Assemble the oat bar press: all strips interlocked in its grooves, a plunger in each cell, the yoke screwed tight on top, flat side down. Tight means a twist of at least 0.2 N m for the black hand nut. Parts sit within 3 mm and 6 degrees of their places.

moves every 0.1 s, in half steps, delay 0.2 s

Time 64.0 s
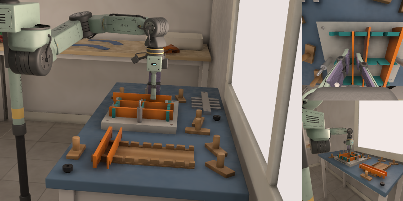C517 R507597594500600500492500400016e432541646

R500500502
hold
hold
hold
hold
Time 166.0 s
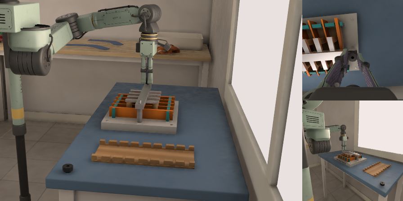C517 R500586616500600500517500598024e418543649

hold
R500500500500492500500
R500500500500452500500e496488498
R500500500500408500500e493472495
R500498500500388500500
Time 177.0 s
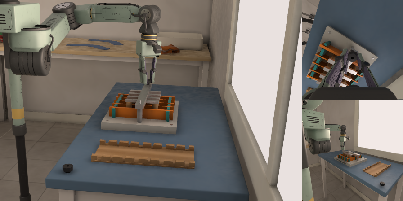C517 R501587616500600500593500536024e416533647

R498500500500620500500e509534507
R498500500500622500500
R498500500500620500500e502510502
R498500500500622500500e496498500
R496500500500618500500e498508502
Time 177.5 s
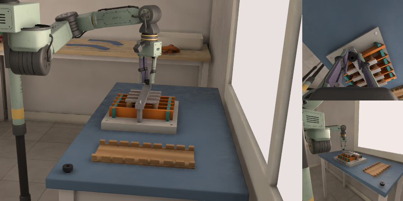C517 R501587616500600500574500433024e418542649

R498500500500620500500e498500500
R498500502500620500500e496496500
R498500502500622500500
R498500502502620500500e498498500
R498500502500618500500e496490498
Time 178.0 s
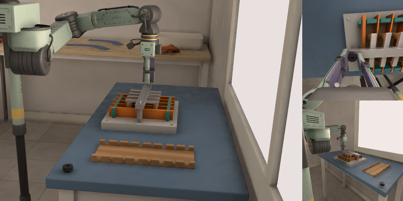C517 R501587615500600500475500403024e418542649

R498500502500616500500e498508502
R500500502502618500500e498498500
R500500502502616500500e498496500
R500500502500616498500e498508502
R500500502500616498500e496494498
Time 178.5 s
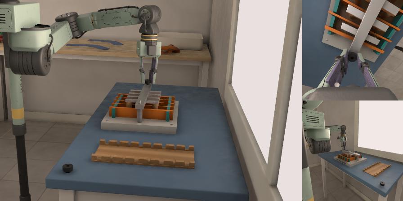C517 R500587615500600500400500490024e418542649

R500500502500620498500e496500500
R500500502502620498500e498508502
R500500500500616498500e498492498
R500500500500618498500
R500500500500618500500e504520504
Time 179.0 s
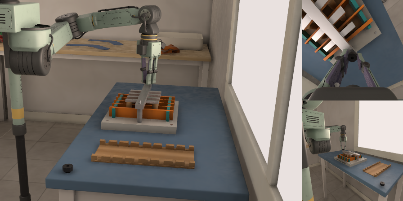C517 R500587616500600500437500577024e418543649

R500500500500610500500
R500500500500566500500
R500500500500526500500
hold
hold
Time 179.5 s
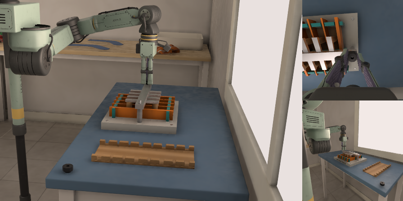C517 R500587616500600500516500599024e419547650

R500500498500500500510
R500500498500500500509
hold
hold
R500500500500492500500e498488498
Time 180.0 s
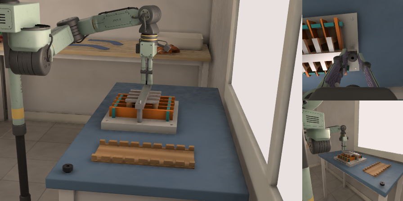C517 R500587616500600500517500599032e419547650

R500500500500450500500e492482499
R500498502500408500500e492476497
R500500502500388500500e493470495
R500500500500382500500
R500500498500382500500e489468495
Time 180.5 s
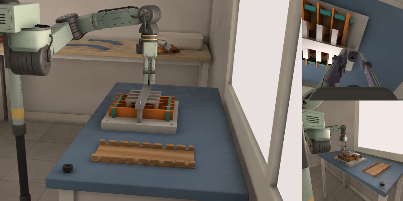C517 R500587616500600500461500592033e418542649

R500500500500382500500e491460491
R500498500500384500500
R500500500498382500500e489466491
R500500500500384498500
R498500502500384500500e496488496
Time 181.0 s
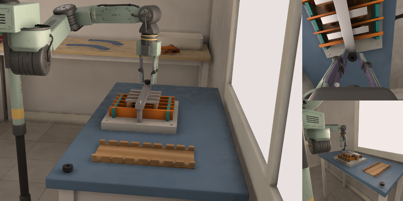C517 R500587615500600500402500518033e416535648

R500500500500382500500
R500500500500382500500e502506502
R500498500500384500500
R500500500498384500500e500504502
R500500500500384500500e500500500
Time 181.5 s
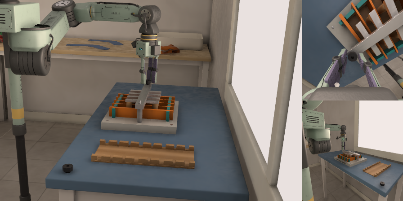C517 R500587616500600500439500421033e415531646

R500500500500382500500
R500500500500384500500e500502500
R500500500500384500500e500508504
R500502500498384500500e502510504
R500500500500384500500
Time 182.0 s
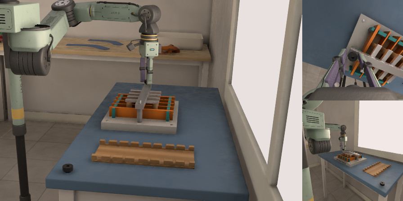C517 R500587616500600500543500410033e415530646

R500500500500382500500e500502500
R500498500500382500500
R500500500500382500500e500506502
R500500500500382500500
R500502500500384500500
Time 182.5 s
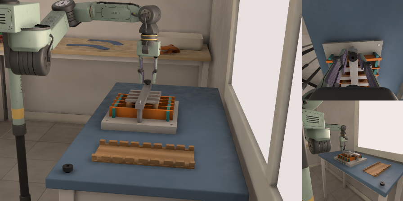C517 R500587616500600500600500508033e415531646

R500500500500390500484
R500500500500430500500
R500498500500472500500
hold
R500500500
